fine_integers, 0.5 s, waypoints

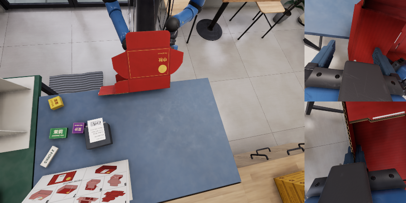R 375 -97 -11, 68 38 -63, 69 -1 73, 7. L 371 28 97, 70 -18 -70, -12 -98 13, 94. Base. Camera 821 -233 843, -29 17 -94, 19 98 11
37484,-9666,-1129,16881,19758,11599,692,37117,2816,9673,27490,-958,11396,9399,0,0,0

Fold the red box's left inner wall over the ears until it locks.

37586,-9658,-1122,16924,19773,11554,23,39035,1258,6511,28223,13,13798,9400,2,2,2
